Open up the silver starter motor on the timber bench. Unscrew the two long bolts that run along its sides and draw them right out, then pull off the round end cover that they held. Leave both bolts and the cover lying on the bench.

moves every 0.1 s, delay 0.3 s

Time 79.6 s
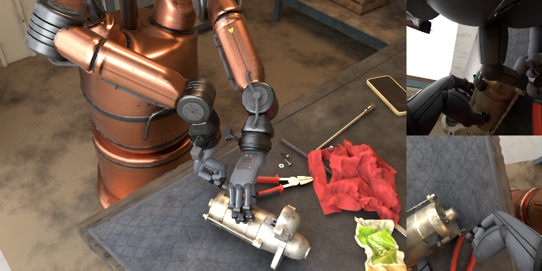C544 R509678395568564465443577529000t518537567i515539604m505537563r492534555e427603428 L520671374519589459551527582050t512492604i517428605m503430605r490436602e504612481

R496492492i499500500
R499487496i500498499
R501484501i500498499 Lm500503501
R505488507i501494498
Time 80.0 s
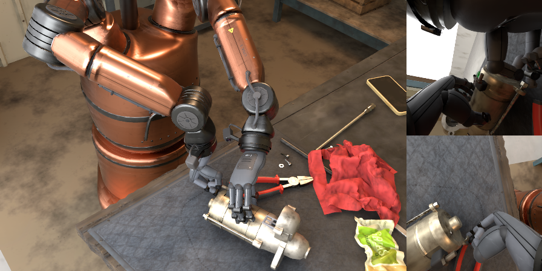C544 R507679391568564465443577529000t518537567i514542605m505537563r492534555e426605427 L520671374519589459551527582050t512492604i517428605m503430605r490436602e504612481

R509495513i501492497
R507505511i500498500
R505512508
R502514503
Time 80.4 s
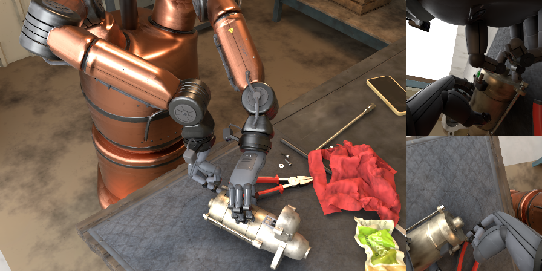C544 R507674391568564465443577529000t518537567i514542605m505537563r492534555e425602428 L520671374519589459551526582050t512492604i517428605m503430606r490436602e504612481

R498512497
R494507491
R493502489
R495497490
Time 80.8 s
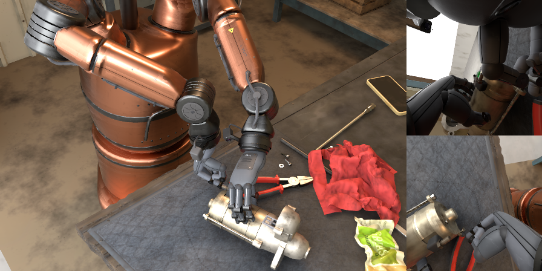C544 R509678395568564465443577529000t518537567i514540605m505537563r492534555e427603428 L520671374519589459551527581050t512492604i517428605m503430606r490436602e504612481

R497493493 Lt504491500
R499487497i500498499
R501484501
R505488507i501494498
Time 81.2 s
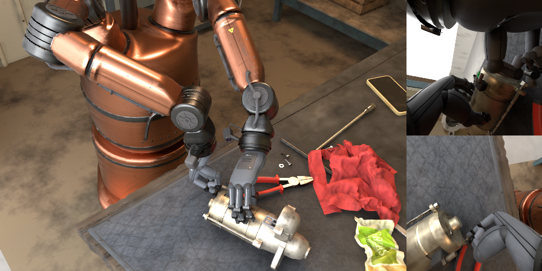C544 R507679391568564465443577529000t518537567i514543605m505537563r492534555e426604427 L520671374519589459552527581050t512492604i517428605m503430606r490436602e504612481

R509495513i501493498
R507505512i500498500
R505512508
R501514502
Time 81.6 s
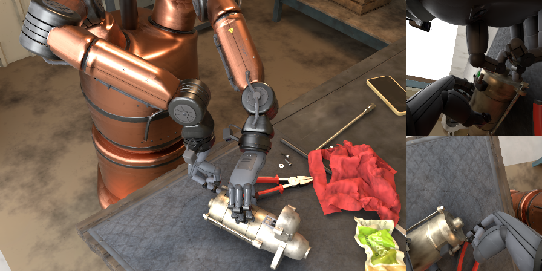C544 R507674391568564465443577529000t518537567i514542605m505537563r492534555e425602428 L520671374519589459551527582050t512492604i517428605m503430606r490436602e504612481

R498512497
R495507491
R493502489
R494497490
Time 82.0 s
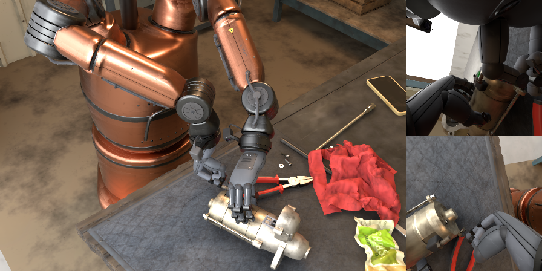C544 R509678395568564465443577529000t518537567i515539604m505537563r492534555e427603428 L520671374519589459551527582050t512492604i517428605m503430606r490436602e504612481

R496492492i500499500
R499487497i500499500
R502484501i501497499
R505488507i501496499
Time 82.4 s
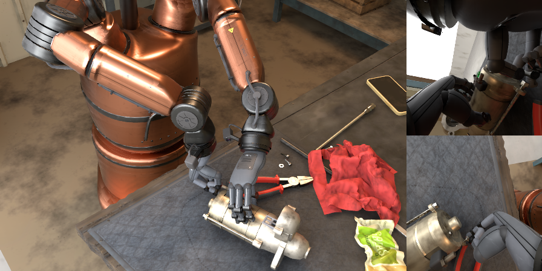C544 R506680391568564465443576529000t518537567i514542605m505537563r492534555e426604427 L520671374519589459551527582050t512492604i517428605m503430606r490436602e504612481

R509495513i500496499
R507505512i499500500
R505512508i500501500
R501514502
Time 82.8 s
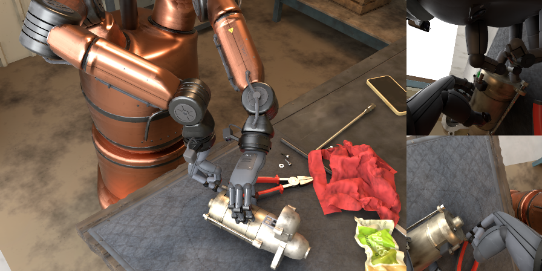C544 R507674391568564465443577529000t518537567i515540604m505537563r492534555e425602428 L520671374519589459551527582050t512492604i517428605m503430606r490436602e504612481

R498512497
R495507491
R493503489i500501500
R494497490
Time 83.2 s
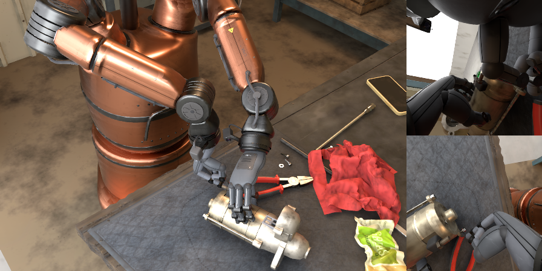C544 R509678395568564465443577529000t518537567i515538604m505537563r492534555e427602428 L520671374519589459551527582050t512492604i517428605m503430606r490436602e504612481

R495492491i499500500
R499486496
R502483501
R505488507 Lm500504499
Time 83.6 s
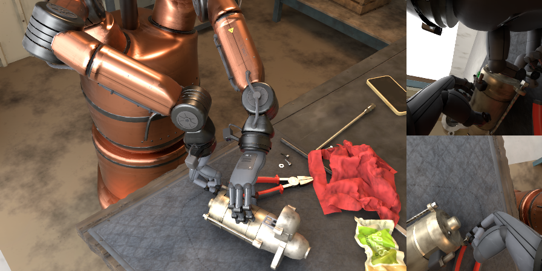C544 R506680391568565465443576530000t518537567i515541605m505537563r492534555e426604427 L520671374519589459551527582050t512492604i517428605m503430606r490436602e504612481

R507495512i500499500e502498501
R505500508
hold
hold
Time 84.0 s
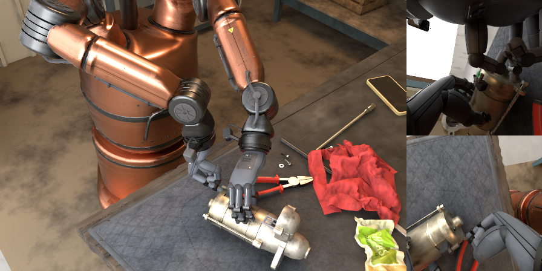C544 R507674391568564465443577529000t518537567i514540605m505537563r492534555e425601428 L520671374519589459551527582050t512492604i517428605m503430606r490436602e504612481

hold
R502506503
R503512505
R501514502
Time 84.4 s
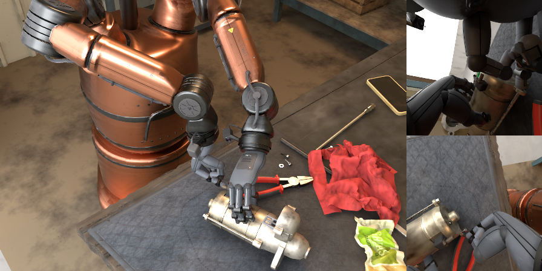C544 R508674393568564465443577529000t518537567i514540605m505537563r492534555e426601428 L520671374519589459551527582050t512492604i517428605m503430605r490436602e504612481

R498512497
R494507491
R493502489
R495497490
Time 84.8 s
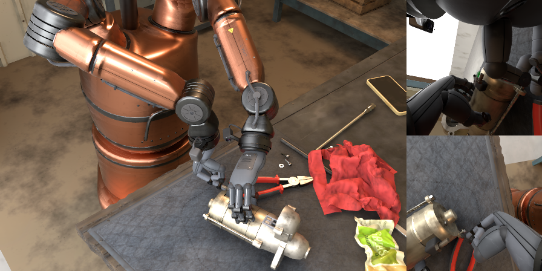C544 R508679394568564465443577529000t518537567i514540605m505537563r492534555e427603428 L520671374519589459551527582050t512492604i517428605m503430605r490436602e504612481

R497492493
R499487497
R501485501
R505489507
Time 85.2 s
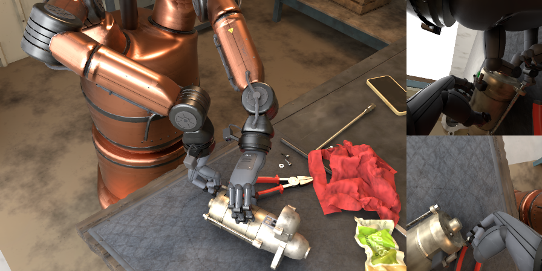C544 R506679391568564465443577529000t518537567i514543606m505537563r492534555e425605427 L520671374519589459551527582050t512492604i517428605m503430605r490436602e504612481

R508495513i501496499
R507505511i500499500
R505512508
R502514503
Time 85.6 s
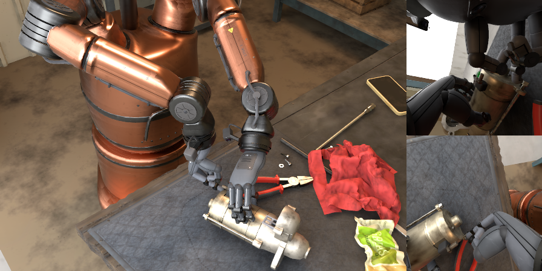C544 R507674392568564465443577529000t518537567i514540605m505537563r492534555e425602428 L520671374519589459551527582050t512492604i517428605m503430605r490436602e504612481

R498512497
R494507491
R493502489
R494497490
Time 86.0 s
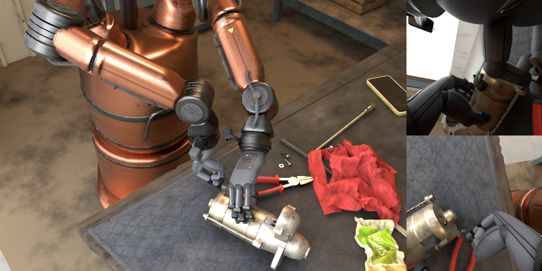C544 R508679395568564465443577529000t518537567i515539604m505537563r492534555e427603428 L520671374519589459551527582050t512492604i517428605m503430605r490436602e504612481

R496492492
R499487497
R502484501
R505489507i500498499
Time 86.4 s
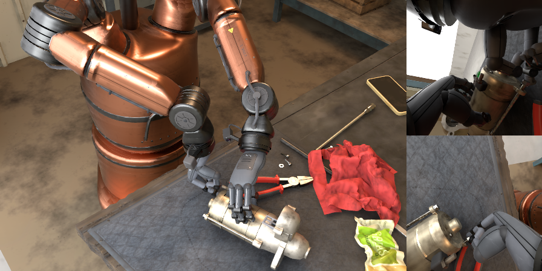C544 R506679391568564465443576529000t518537567i514542605m505537563r492534555e425604427 L520671374519589459551527582050t512492604i517428605m503430605r490436602e504612481

R507496512
R507506511i500501500
R505512508i500501501
R502514503
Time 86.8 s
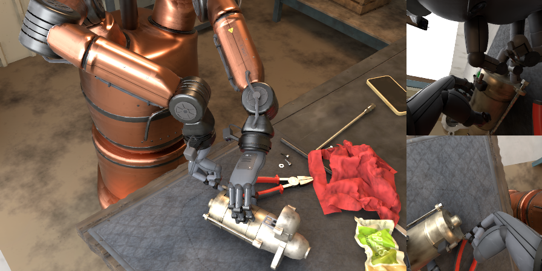C544 R507674392568564465443577529000t518537567i515538604m505537563r492534555e425602428 L520671374519589459551527582050t512492604i517428605m503430605r490436602e504612481

R498512497
R495507491i500502501
R493502489
R494497490i499500500
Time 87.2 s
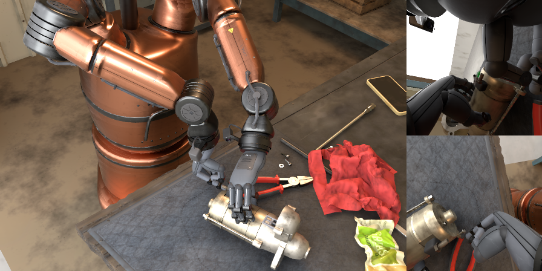C544 R508679395568564465443577529000t518537567i515539604m505537563r492534555e427603428 L520671374519589459551527582050t512492604i517428605m503430605r490436602e504612481

R496492493i500498499
R499487497
R501484501
R505488507i501494498 Lt503491500
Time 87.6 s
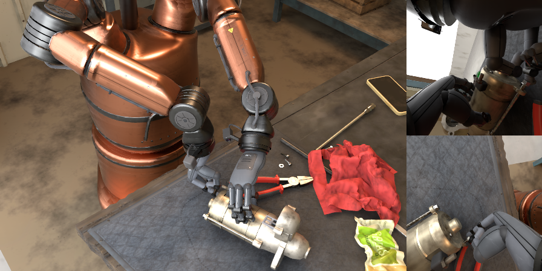C544 R506679391568564465443577529000t518537567i514543605m505537563r492534555e425604427 L520671374519589459551526582050t512492604i517428605m503430605r490436602e504612481

R508496512i500495499
R507506511i500498500
R505512508i500502501
R501514502
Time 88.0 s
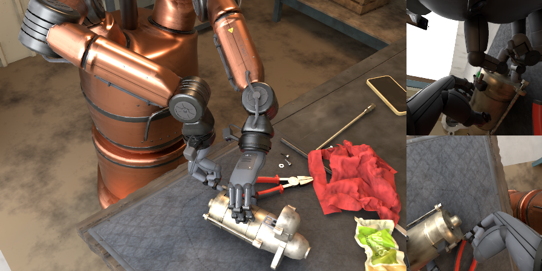C544 R507674392568564465443577529000t518537567i515539604m505537563r492534555e425601428 L520671374519589459551527582050t512492604i517428605m503430605r490436602e504612481

R498512497
R495507492
R493502489
R494497490
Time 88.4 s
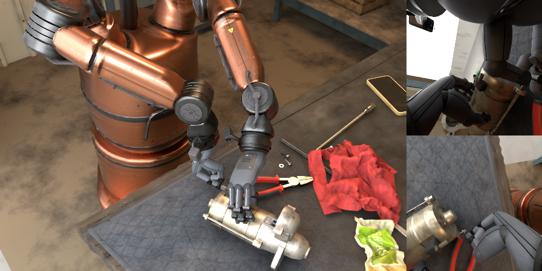C544 R508679395568564465443577529000t518537567i515540605m505537563r492534555e427602428 L520671374519589459551527582050t511492604i517428605m503430605r490436602e504612481

R497492493i500498499
R499487497
R501485501i500497499
R504489507i501494498
